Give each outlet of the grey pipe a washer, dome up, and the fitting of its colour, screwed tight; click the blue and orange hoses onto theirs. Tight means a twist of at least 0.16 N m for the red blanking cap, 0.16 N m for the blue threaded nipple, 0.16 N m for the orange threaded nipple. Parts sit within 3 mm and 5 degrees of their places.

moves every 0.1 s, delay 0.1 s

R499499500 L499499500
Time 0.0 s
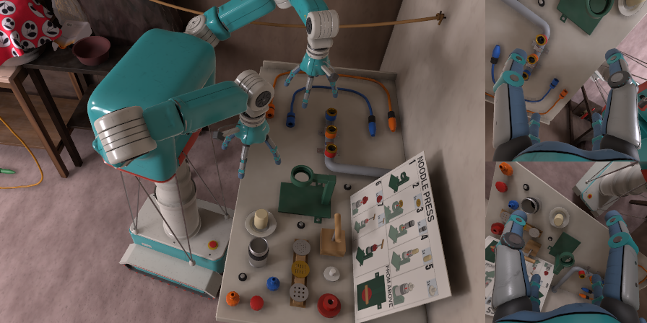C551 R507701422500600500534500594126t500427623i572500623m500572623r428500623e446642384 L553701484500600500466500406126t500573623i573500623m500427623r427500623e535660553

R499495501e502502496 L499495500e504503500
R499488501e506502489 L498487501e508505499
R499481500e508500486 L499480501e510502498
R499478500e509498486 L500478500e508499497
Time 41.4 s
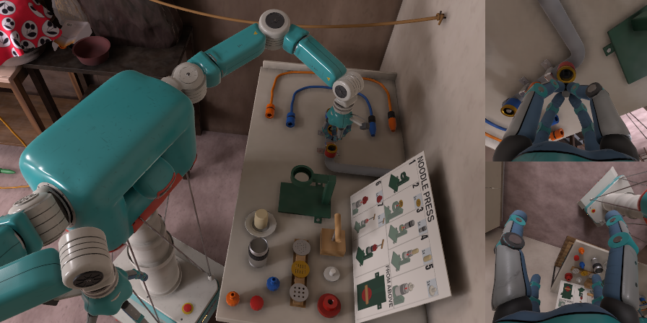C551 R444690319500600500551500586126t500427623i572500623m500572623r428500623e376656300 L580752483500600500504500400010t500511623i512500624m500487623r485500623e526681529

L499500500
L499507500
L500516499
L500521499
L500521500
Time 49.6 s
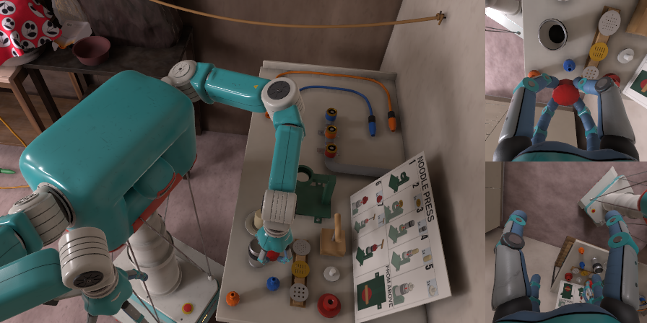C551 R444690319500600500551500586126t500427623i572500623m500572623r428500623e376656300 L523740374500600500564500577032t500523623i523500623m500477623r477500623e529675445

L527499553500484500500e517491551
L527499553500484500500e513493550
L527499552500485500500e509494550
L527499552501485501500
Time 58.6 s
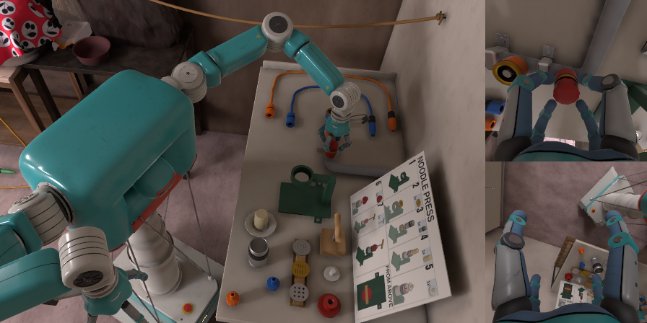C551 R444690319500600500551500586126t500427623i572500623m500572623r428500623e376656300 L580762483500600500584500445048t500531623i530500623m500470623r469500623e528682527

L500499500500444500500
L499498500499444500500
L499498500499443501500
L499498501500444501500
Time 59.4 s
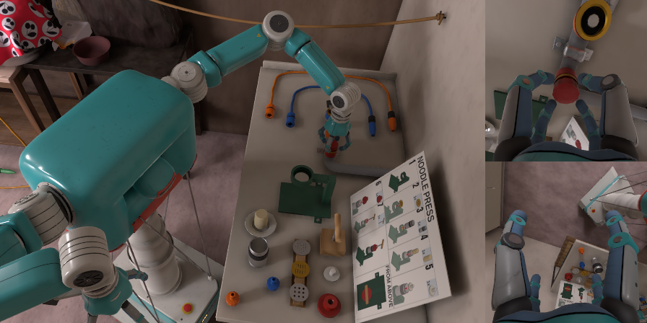C551 R444690319500600500551500586126t500427623i572500623m500572623r428500623e376656300 L580762483500600500548500588048t500531623i530500623m500470623r469500623e528680526

L500499501500498500500
hold
Lt500496500i496500500m500504500r503500500
L499498500500501500500t500495500i495500500m500505500r504500500
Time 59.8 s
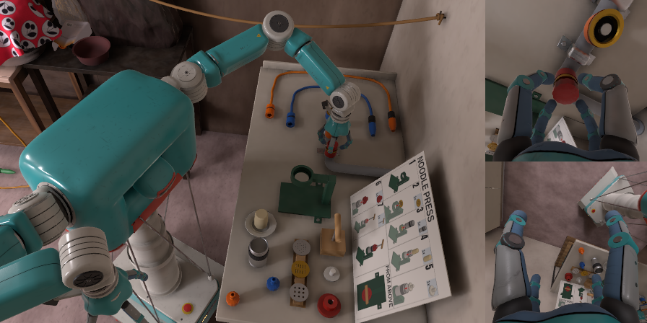C551 R444690319500600500551500586126t500427623i572500623m500572623r428500623e376656300 L580762483500600500538500592047t500530623i530500623m500470623r470500623e528680526

L499498500500502500500i495500500m500505500r504500500
L499498500500502500500t500495500i495500500m500505500r504500500
L500499501500503500500t500495500i495500500m500505500r504500500
L500499501500505500500t500499500i495500500m500505500r504500500
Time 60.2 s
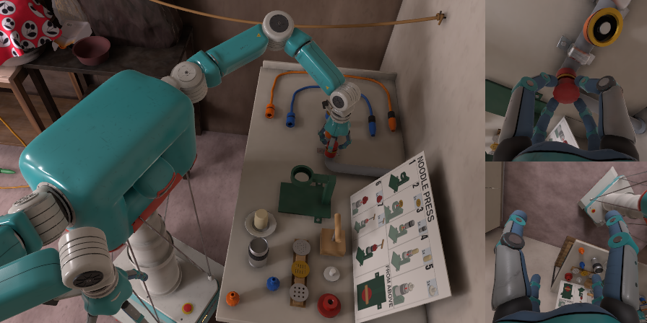C551 R444690319500600500551500586126t500427623i572500623m500572623r428500623e376656300 L580762483500600500540500591036t500525623i525500623m500475623r474500623e528680526

L499499500500507500500t500501500i500500499m500501500r504500501
L499499500500515500500t500496499i495500498m500505498r503500499
L500499501500526500500t500489496i487500494m500513494r511500495
L500499501500539499500t500487495i483500493m500516493r515500493
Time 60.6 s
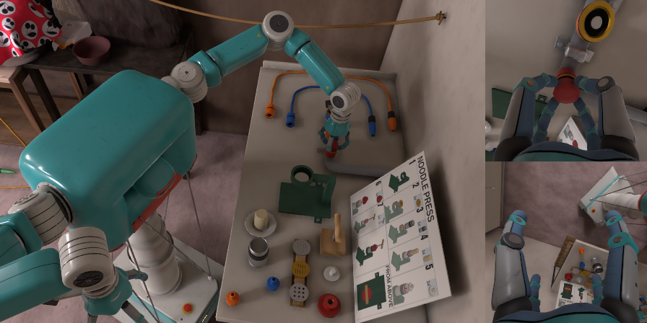C551 R444690319500600500551500586126t500427623i572500623m500572623r428500623e376656300 L580762483500600500556500583034t500524623i524500623m500476623r476500623e528680526

L500499500500549499500m500516493
L500499500500554499500
L500499500500555500500i485500494e500499499
L500499500500556500500
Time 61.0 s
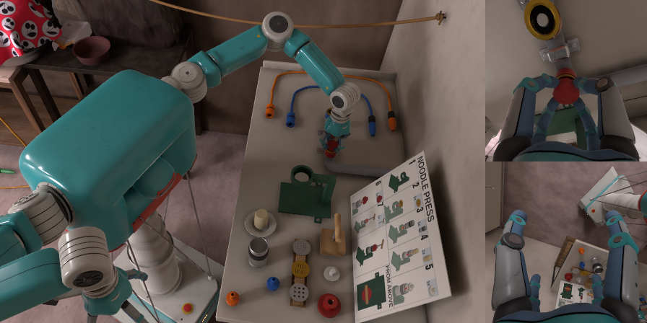C551 R444690319500600500551500586126t500427623i572500623m500572623r428500623e376656300 L580762483500600500597500524033t500523623i523500623m500477623r477500623e528681527

L500498500500555499500
L499498500500555499500t500488495i484500494m500517493r515500494
L499499500500555499500t500489495i485500494m500516493r514500494
L500499500500556499500
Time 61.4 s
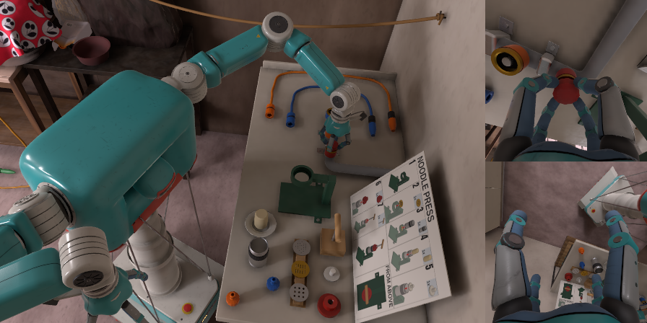C551 R444690319500600500551500586126t500427623i572500623m500572623r428500623e376656300 L580762483500600500584500445033t500523623i523500623m500477623r477500623e528682527

L500498500500556500500
L499498500500555500500e500500500
L499499500500555499500
L499499500500556499500
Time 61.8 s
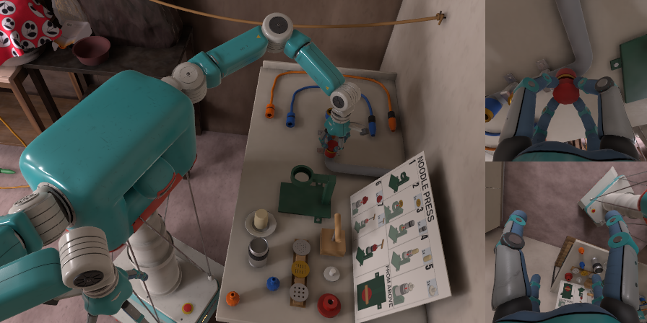C551 R444690319500600500551500586126t500427623i572500623m500572623r428500623e376656300 L580762483500600500515500401033t500523623i523500623m500477623r477500623e528683527

L499498500500555500500
L500498500500555500500e501501499
L499498500500556499500
L499498500500556499500
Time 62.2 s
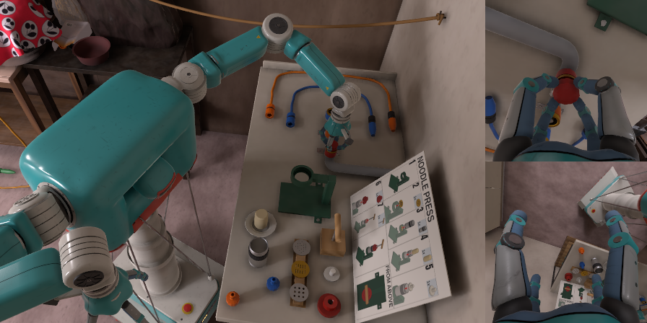C551 R444690319500600500551500586126t500427623i572500623m500572623r428500623e376656300 L580762483500600500438500422033t500523623i523500623m500477623r477500623e528683527

L500499500500555500500
L500498500500555500500e501501499
L499498500500556499500
L499498500500556499500
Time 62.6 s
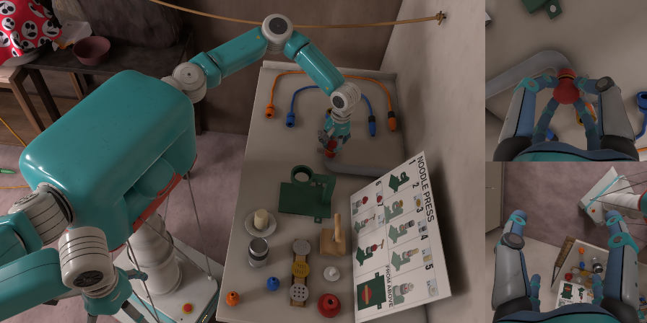C551 R444690319500600500551500586126t500427623i572500623m500572623r428500623e376656300 L580762483500600500400500492033t500523623i523500623m500477623r477500623e528684528

L499498501500552500500
L500498500500532500500
L500498500500512500500
hold
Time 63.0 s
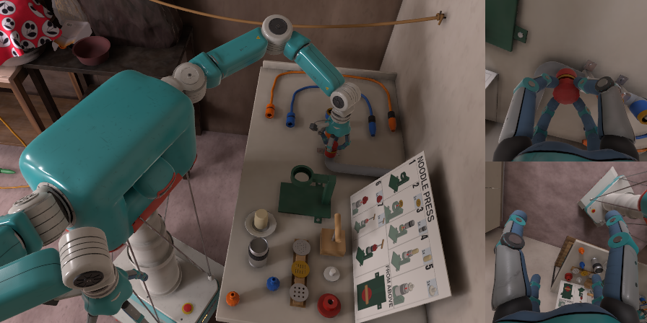C551 R444690319500600500551500586126t500427623i572500623m500572623r428500623e376656300 L580762483500600500413500550033t500523623i523500623m500477623r477500622e528685528

hold
L499498501500499499500t500491497i489501496m500512496r511501496
L499498501500498499500t500497499i496500499m500504499r504500499
L499498500500497500500t500501500i501500500m500499500r499500500
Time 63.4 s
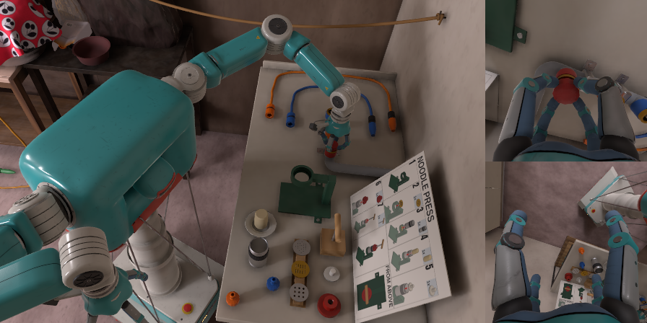C551 R444690319500600500551500586126t500427623i572500623m500572623r428500623e376656300 L580762483500600500413500550033t500523623i523500623m500477623r477500623e528685528

L500499500500496500500t500502500i502500500m500498500r498500500
L500499500500487500500t500503500i503500500m500497500r497500500e501498498
L499499501500475501500t500504500i504500500m500496500r496500500
L499498500500462501500t500505500i505500500m500495500r495500500
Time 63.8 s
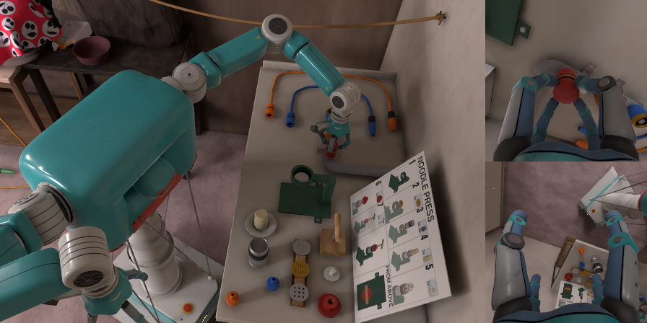C551 R444690319500600500551500586126t500427623i572500623m500572623r428500623e376656300 L580762483500600500407500536039t500526623i526500623m500474623r474500623e528684528

L499499500500451500500
L500499500500445500500
L500499501500444500500e500497499
L499499501500444500500
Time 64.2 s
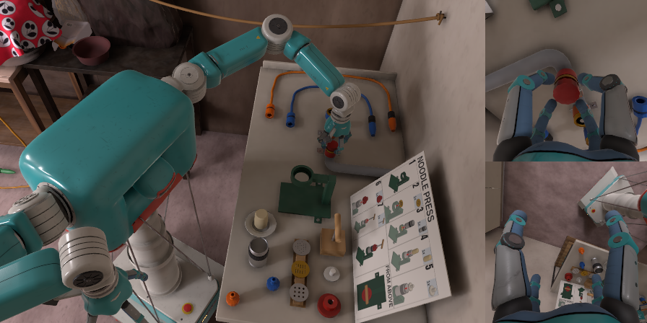C551 R444690319500600500551500586126t500427623i572500623m500572623r428500623e376656300 L580762483500600500406500465047t500531623i530500623m500470623r470500623e528684528

L499498501499445500500
L499498501499445500500
L499499500500444501500
L500499500500445501500e501496497
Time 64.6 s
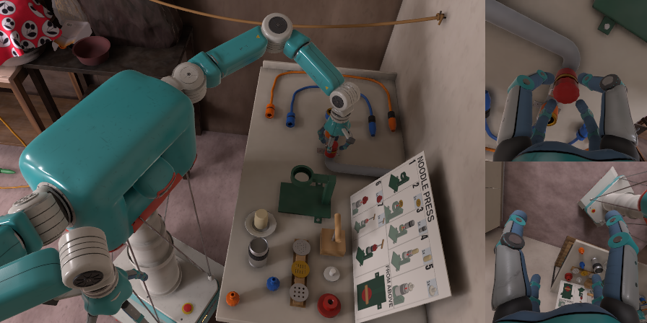C551 R444690319500600500551500586126t500427623i572500623m500572623r428500623e376656300 L580762483500600500463500407048t500531623i530500623m500470623r470500623e528683528

L500499500500445500500
L499498500500445500500
L499499501500444500500
L500499500499444500500
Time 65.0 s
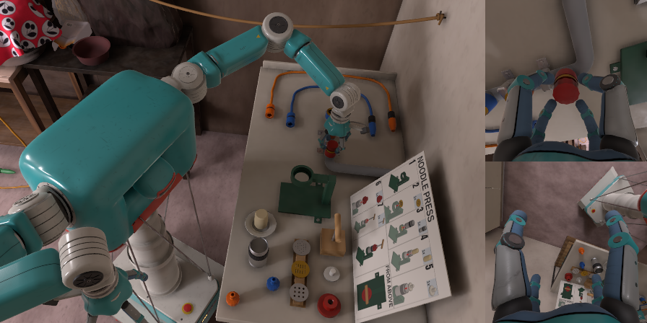C551 R444690319500600500551500586126t500427623i572500623m500572623r428500623e376656300 L580762483500600500543500410048t500531623i531500623m500470623r470500623e528682527

L500499500499445500500
L499498500500445501500e500495498
L499498501500444501500
L500498500500445500500
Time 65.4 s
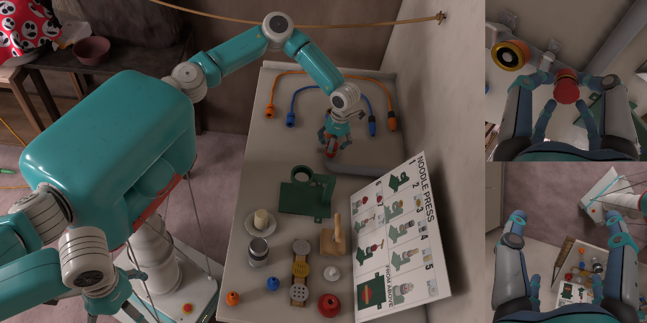C551 R444690319500600500551500586126t500427623i572500623m500572623r428500623e376656300 L580762483500600500596500471048t500531623i531500623m500470623r470500623e528682527

L499499500500444500500
L499499500500444500500
L499499500500444501500
L500499501499445501500
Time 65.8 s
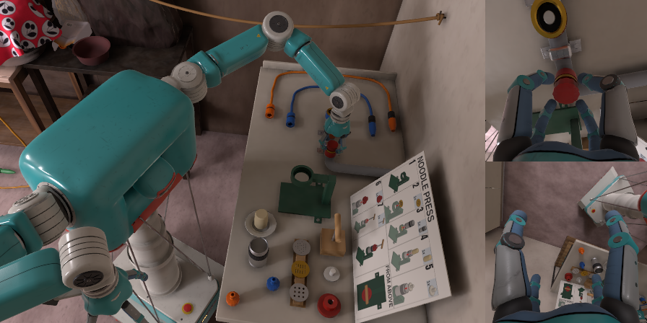C551 R444690319500600500551500586126t500427623i572500623m500572623r428500623e376656300 L580762483500600500586500551048t500531623i531500623m500470623r470500623e528681526

L500499501500448500500
L499499501500467500500e500495498
hold
hold
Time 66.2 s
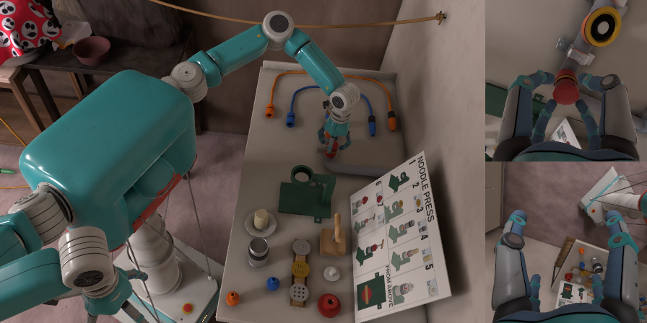C551 R444690319500600500551500586126t500427623i572500623m500572623r428500623e376656300 L580762483500600500542500591048t500531623i531500623m500470623r470500623e528680526

L500499500500500500500
hold
Lt500495500i495500500m500505500r504500500
L499498501500501500500m500506500
L499498501500502500500t500495500i494500500m500506500r504500500
